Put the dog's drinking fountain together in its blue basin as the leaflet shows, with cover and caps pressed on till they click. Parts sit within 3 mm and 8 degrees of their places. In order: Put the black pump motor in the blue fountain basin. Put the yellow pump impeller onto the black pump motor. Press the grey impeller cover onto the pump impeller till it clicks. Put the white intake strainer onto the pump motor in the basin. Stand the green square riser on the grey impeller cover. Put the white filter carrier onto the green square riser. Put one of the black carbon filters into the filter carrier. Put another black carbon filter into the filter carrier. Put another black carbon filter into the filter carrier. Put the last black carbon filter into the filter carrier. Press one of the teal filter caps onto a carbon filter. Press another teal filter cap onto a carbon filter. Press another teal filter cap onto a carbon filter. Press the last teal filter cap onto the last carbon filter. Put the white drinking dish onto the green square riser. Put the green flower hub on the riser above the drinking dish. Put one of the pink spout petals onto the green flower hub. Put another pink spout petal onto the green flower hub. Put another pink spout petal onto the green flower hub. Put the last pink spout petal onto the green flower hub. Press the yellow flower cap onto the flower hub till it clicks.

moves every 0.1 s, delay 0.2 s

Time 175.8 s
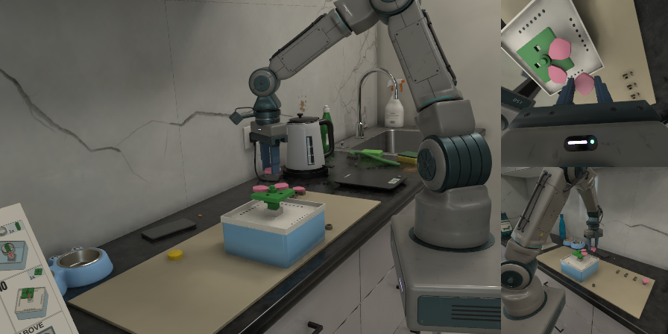C515 R505582547500600502448498586036e580482524

R492497457500481500500e497497492
R494511467500485500500
R496521483499491500500
R498522493
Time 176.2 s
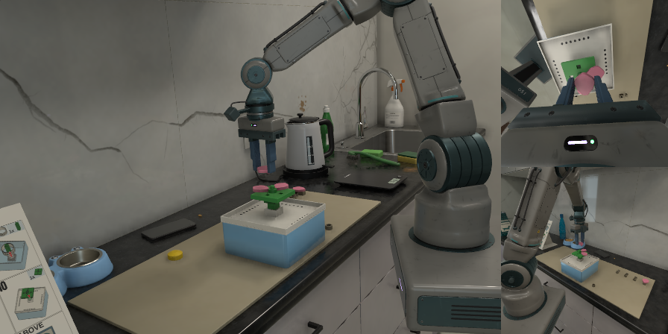C515 R500577526500600502424499565036e579479516

R500514498
hold
hold
hold
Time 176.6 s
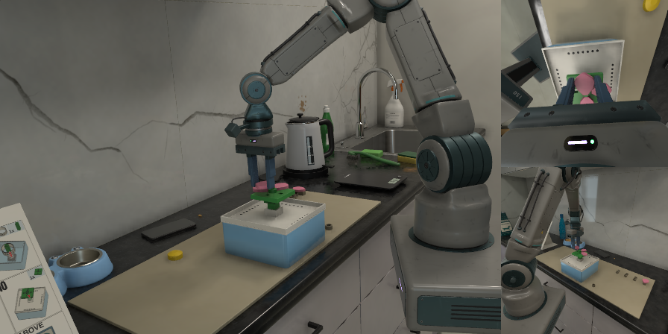C515 R499585521500600501419499559036e575481520

hold
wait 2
R499505500
R499510499499499500500
R500511499
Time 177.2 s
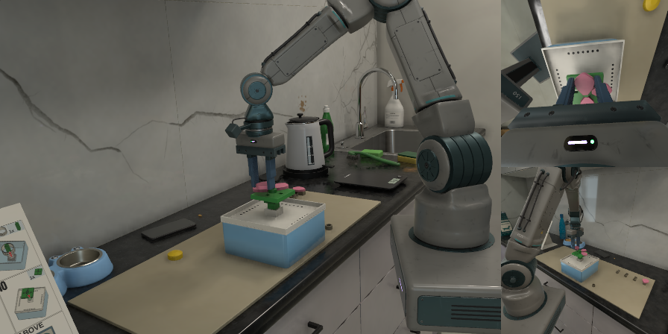C515 R499585521500600501419499559036e575481520

R500508500
R500507500
R500507500
R500504500
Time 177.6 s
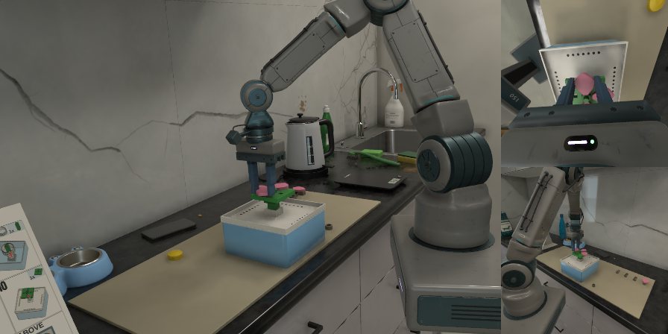C515 R499589521500600500419500558036e574483522

hold
hold
hold
R500500500500500500510
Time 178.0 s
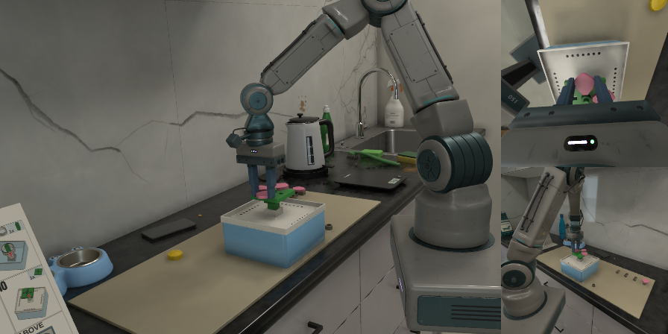C515 R499591521500600500419500558036e573483522

R500500500500500500508
hold
hold
hold
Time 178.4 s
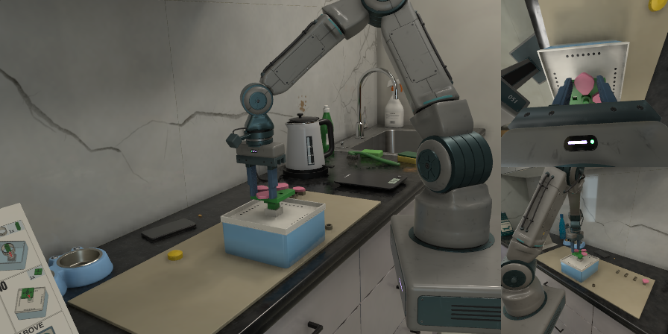C515 R499591521500600500419500558044e573483522

hold
R500489500
R501477503500501500500
R504470515500506500500
R507472528500511500500
R509487540499516500500e513500505
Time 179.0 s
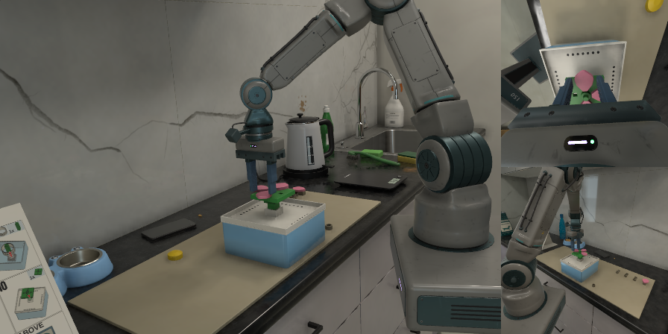C515 R499586521500600500419499559044e575482520

R511503547500519500503e507506515
R512514551500520499500e503509519
R512516550500520500500e501509519
R512517549500519500500
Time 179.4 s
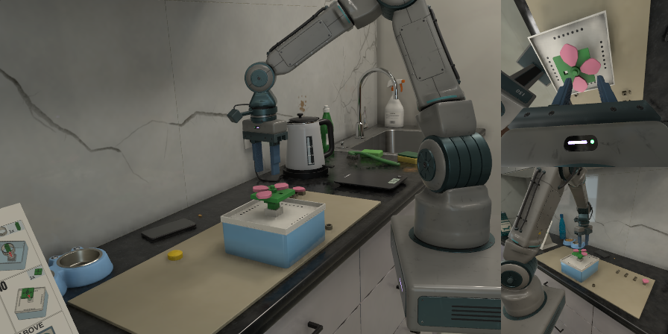C515 R503580537500600500434500575047e581481521

R512517550500519500500
R512517550501520500500
R512516549501520500500
R512516549501519500500
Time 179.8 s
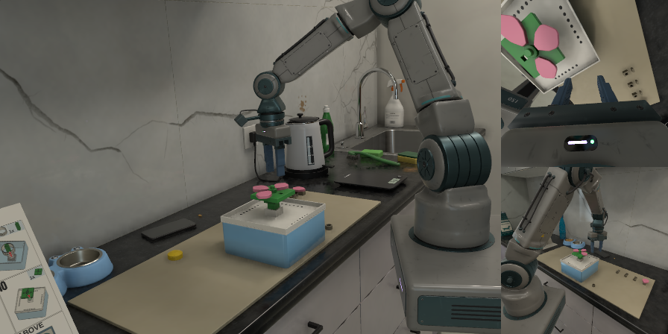C515 R509587558500600499458501591047e581486530

R512516550500519500500e500519524
R512516550500520500500e500520525
R512517550501520500503e499521524
R511517549501520500500
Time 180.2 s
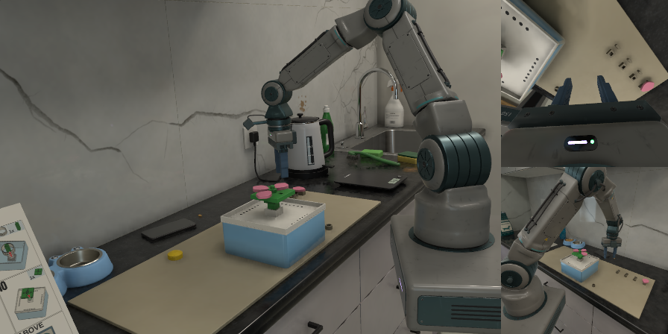C515 R515594579500600500485500599047e581492539

R511517549500519500500
R512516549500519500500
R512516550501520500500
R511516550501520500500
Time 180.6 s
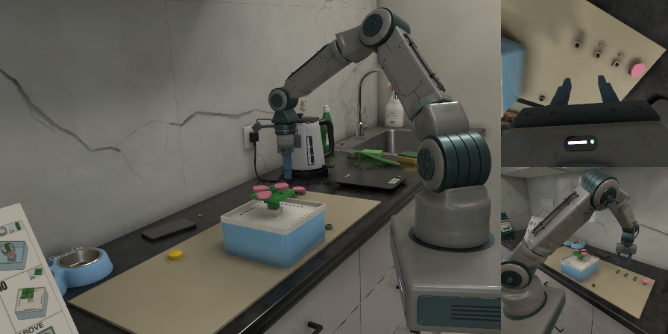C515 R520601600500600499515501599050e580502549

R511517549501519500500
R511517548501519500500
R511517544501517500500
R507518529500511500500
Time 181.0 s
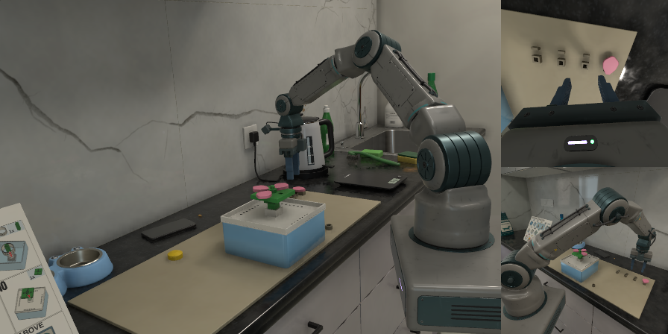C515 R526608621500600499543500590050e577515559

R503519513500505500500e500520509
R501512504
hold
hold
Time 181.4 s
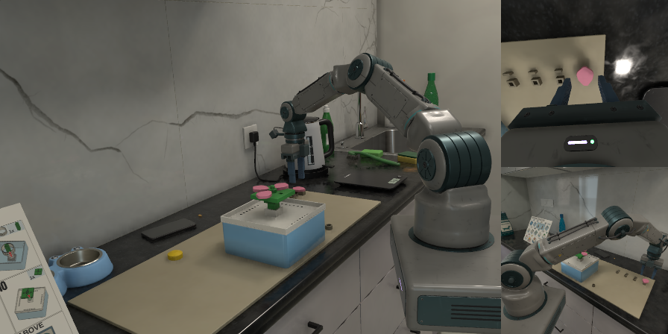C515 R529616634500600499558500582050e575527565

R499500499
hold
hold
R500506500500501500500
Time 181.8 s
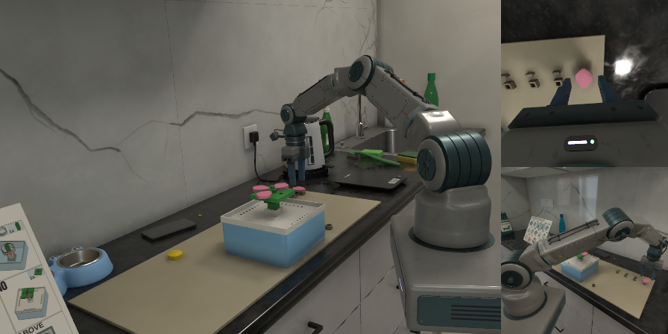C515 R530617634500600500558500582050e575528565

R501513499
R500516499
R500514500
R500508500
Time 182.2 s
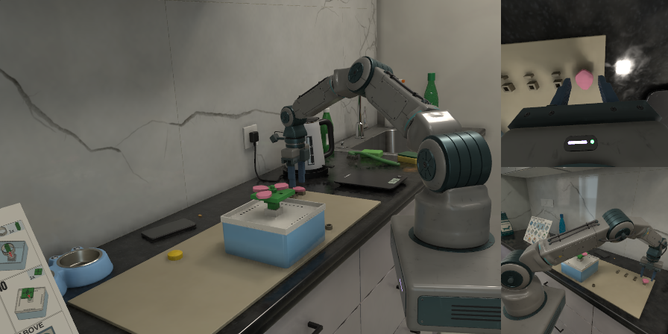C515 R530620634500600500558500581050e575529566

hold
hold
R500500500500500501474
R500500500
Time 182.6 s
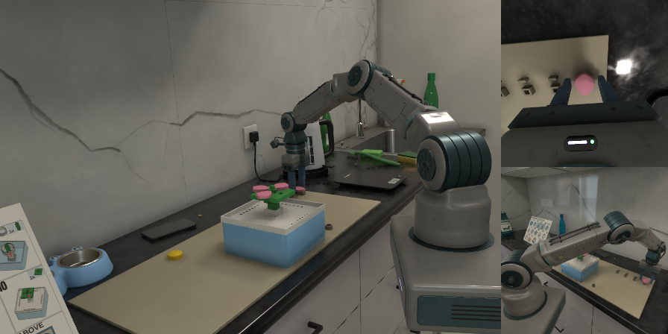C515 R530624634500600500558500581050e575531566

hold
hold
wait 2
R500488500
R500476498500498500500
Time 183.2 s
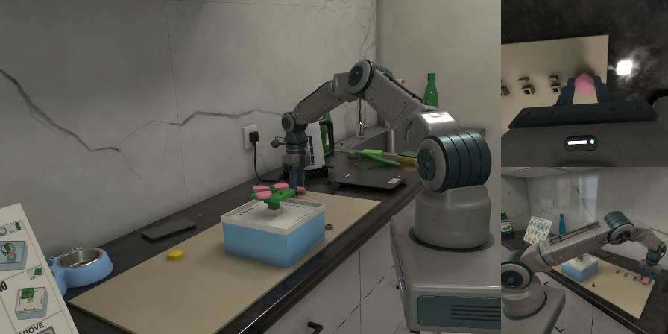C515 R530624634500600500558501581036e575531566

R499467488501490500500
R497467475500480499500
R495472463500471499500
R495479456500465500500
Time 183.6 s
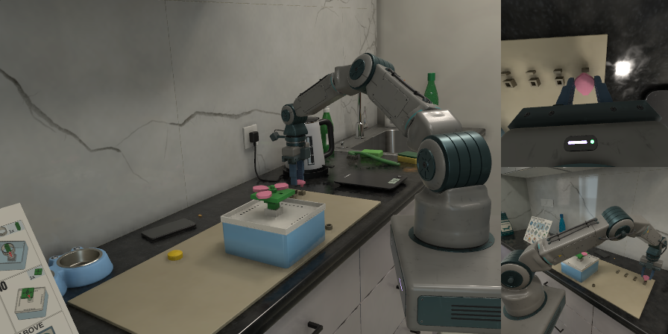C515 R529614631500600501550500587036e577521562

R495483453499463500500e518469483
R495483452499462500500
R494484453499462500500
R494483453499463500500
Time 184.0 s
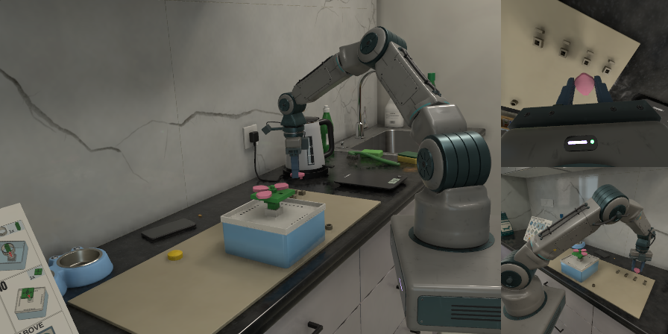C515 R527606615500600501508499600036e582510556

R494483453499463500500
R495483454500462500500
R495484454500462500500e512483483
R495484453499463500500e512486485
